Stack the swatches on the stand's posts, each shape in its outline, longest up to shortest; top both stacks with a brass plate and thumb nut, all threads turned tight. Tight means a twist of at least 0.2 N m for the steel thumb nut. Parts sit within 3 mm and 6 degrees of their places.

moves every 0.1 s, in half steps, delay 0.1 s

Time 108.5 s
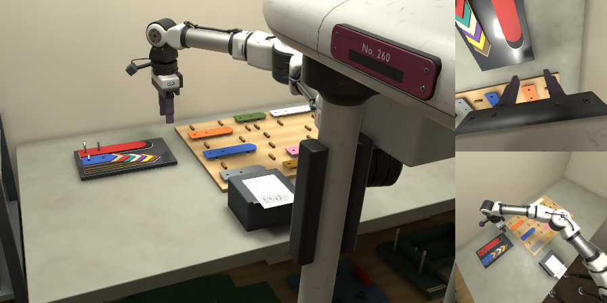C527 R464640567500600500463500593050e541584518

R598500552
R598500552
R596500552e554496501
R596500552
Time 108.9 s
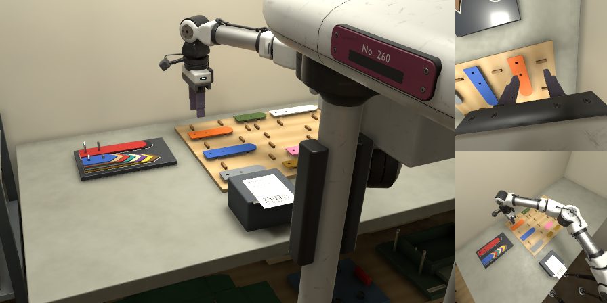C527 R484640578500600500463500593050e553585519

R596500552
R596502552
R596500552e532502498
R596500552e526496497
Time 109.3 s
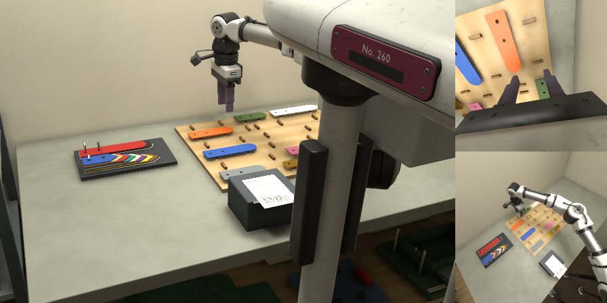C527 R504640589500600500463500593050e562586519

R596498552
R596500552
R588500548
R577500542
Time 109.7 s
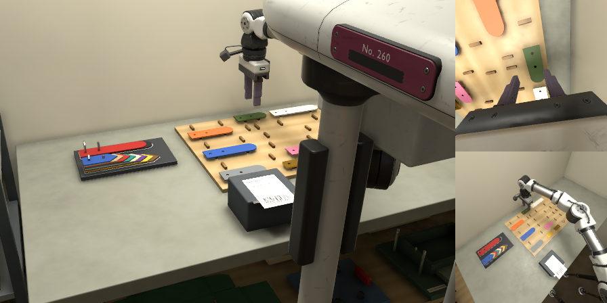C527 R524639600500600500463500593050e564587519

R555500532
R534500520
R516500509
R505500504
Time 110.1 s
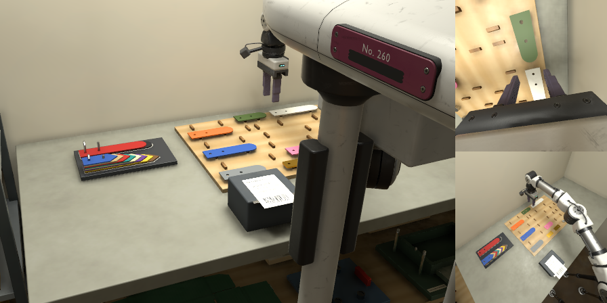C527 R534640605500600500463500593050e561588519

hold
hold
hold
B499494500
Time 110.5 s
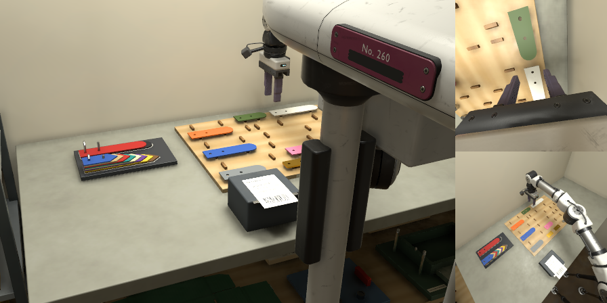C527 R535640605500600500463500593050e560588519

B499485500
B500476500
B501472499
B500475499
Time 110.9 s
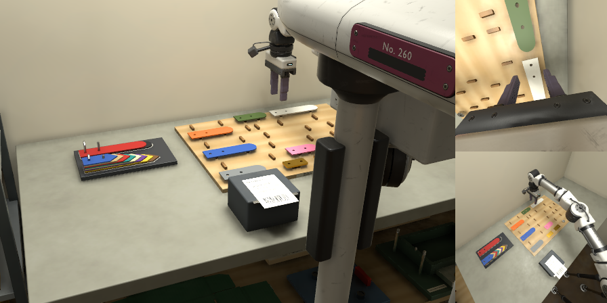C527 R543640609500600500463500593050e568588522

B500484500
hold
hold
hold
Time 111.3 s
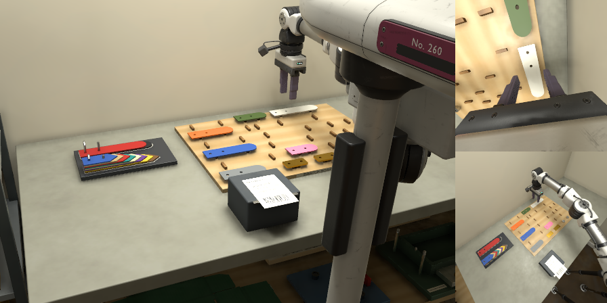C527 R546640610500600500463500593050e572588524

hold
hold
hold
hold
R500522500
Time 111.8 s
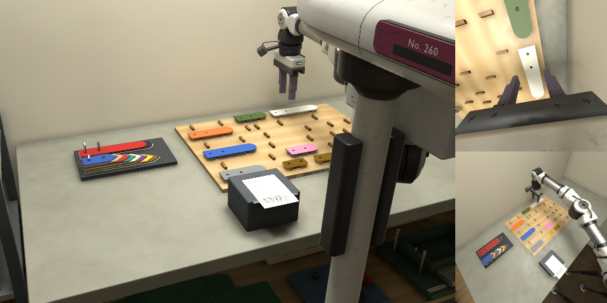C527 R546640610500600500463500593050e572588524

R500542500
R500556500
R500554500500498500500
R500540500
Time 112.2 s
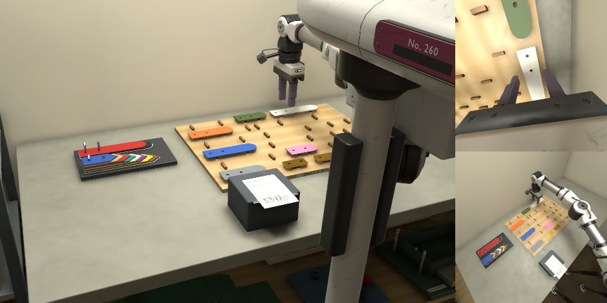C527 R546648610500600500463500593050e573593524

R500524500
R500510500
hold
hold
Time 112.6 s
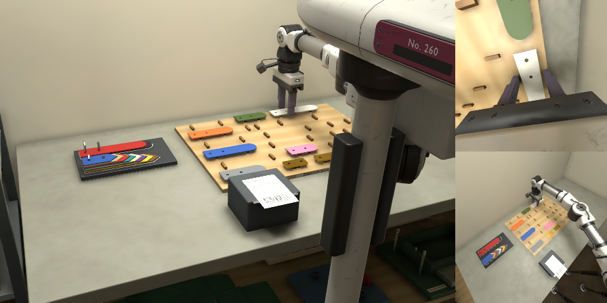C527 R546653610500600500462500593050e574595524

R500500500500500500480
hold
hold
hold
hold
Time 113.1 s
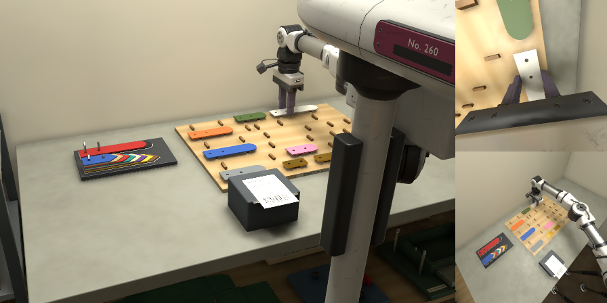C527 R546653610500600500462500593040e574595524

hold
R500498500
R500488500
R500472500
R500446500
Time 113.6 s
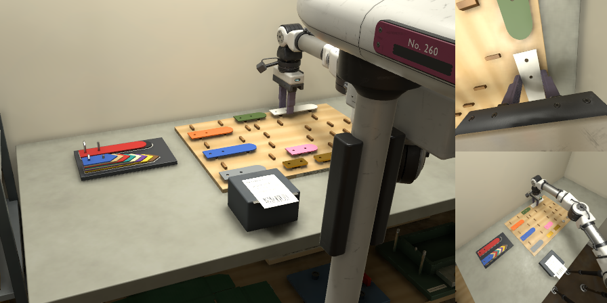C527 R546650610500600500462500593039e574594524

R497426497
R481428486e501458498
R459444474
R435470457
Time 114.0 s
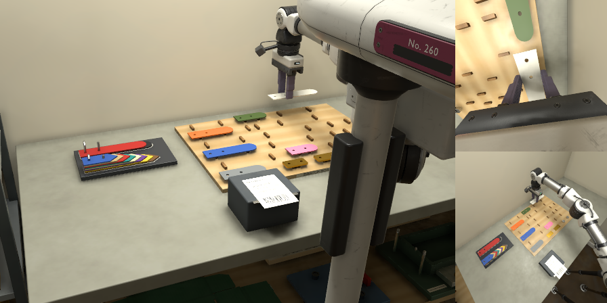C527 R542637608500600500462500593039e574586523

R418490446
R407500439e511492497
R405500438e496492501
R405500438e487492501
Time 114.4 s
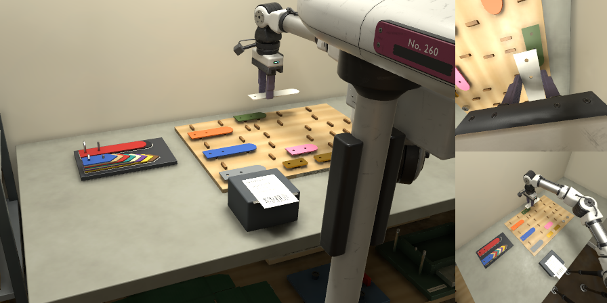C527 R524635596501600501462500593039e577584523

R405500438e479496502
R405500438e472496503
R405500438e466498503
R405500440500502500500e460498501
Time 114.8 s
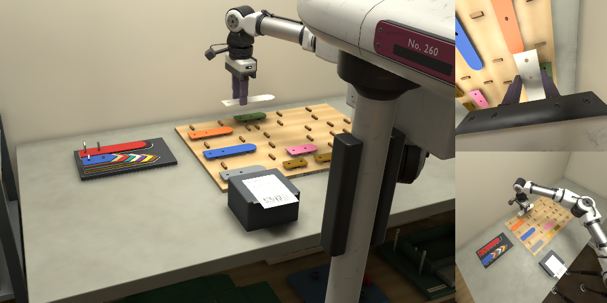C527 R504635583500600500463500593039e572583523

R405500440e452498501
R405500438e448498500
R405500438e445496497
R405500438e441498496
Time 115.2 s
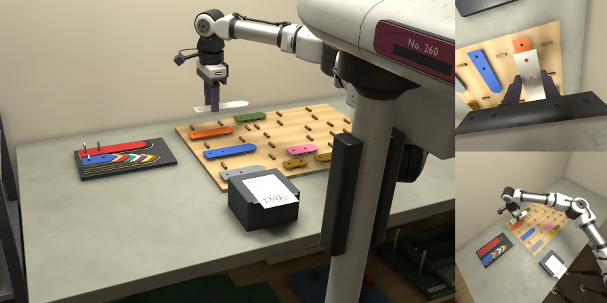C527 R484635570500600500463500593039e561583523

R407500439e440502493
R407500441e434500490
R405500440e427500486
R405500440e424500483
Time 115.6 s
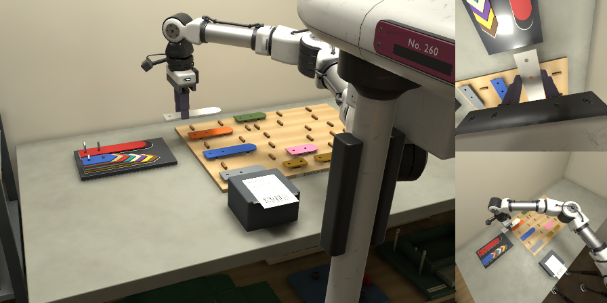C527 R465635558500600500463500593039e547583521

R405500438e423502478
R409500441e424504475
R412502442e425504471
R424502452e431502470
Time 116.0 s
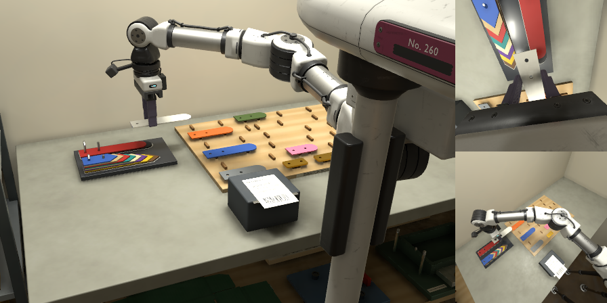C527 R446635545500600500463500593039e531583516

R439504460
R459506474
R475508485
hold
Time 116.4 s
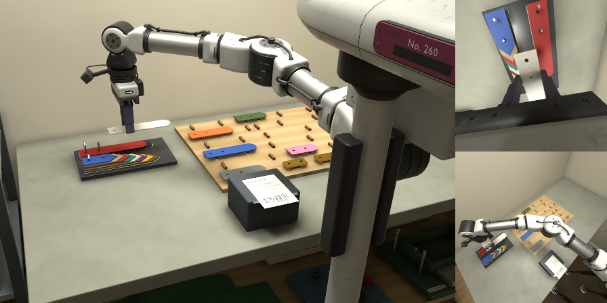C527 R436637539500600500463500593039e522584512

hold
R500500500
hold
B500501500
B500505500
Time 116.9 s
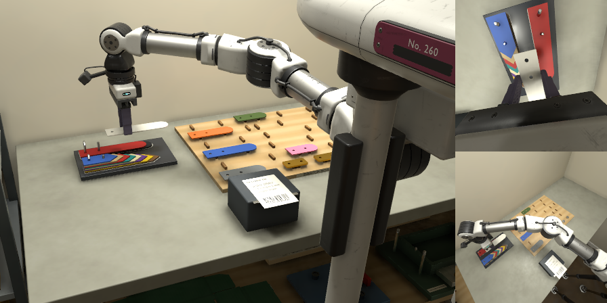C527 R436637539500600500463500593039e521585511

B500513500
B500523500
B500531500
B500536500
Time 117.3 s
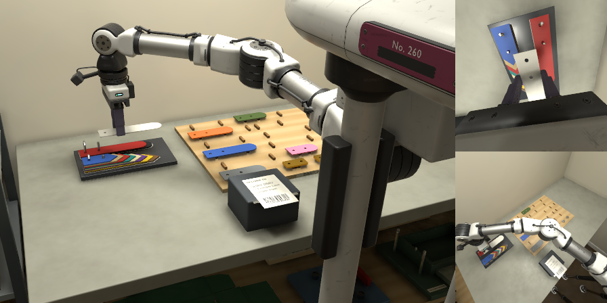C527 R428637536500600500463500593039e514585508

B500537500
R500498500500502500500 B500535500
B500529500
B500522500
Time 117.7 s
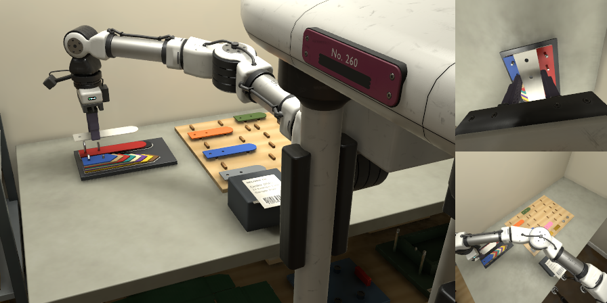C527 R415637530500600500464500593039e501585503

B500513500
hold
hold
hold
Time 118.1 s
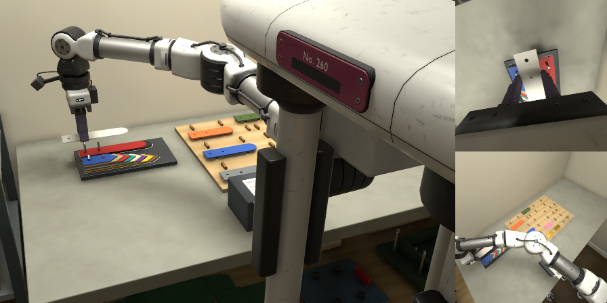C527 R412637529500600500464500593039e498585501

hold
hold
hold
hold
R504502509
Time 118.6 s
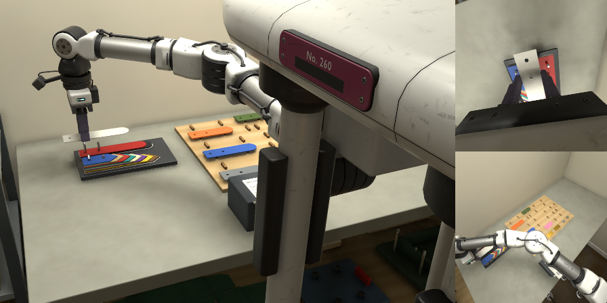C527 R412637529500600500464500593039e498585501

R507504521
R513510537
R516514548
R517518550
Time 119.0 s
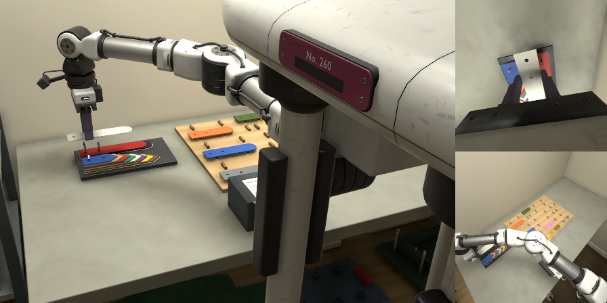C527 R414638536500600500464500593039e498586502

R515522544
R509522527
R503516513
R501508502
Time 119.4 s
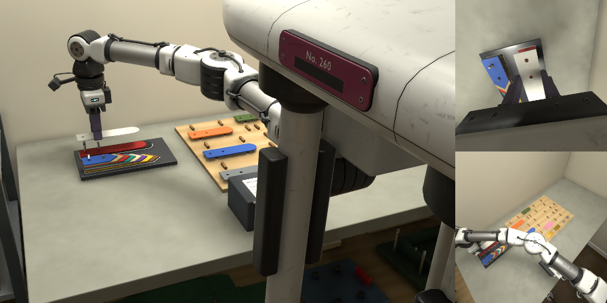C527 R416643542500600500464500593039e497589501

hold
hold
hold
R498500499
R498504499
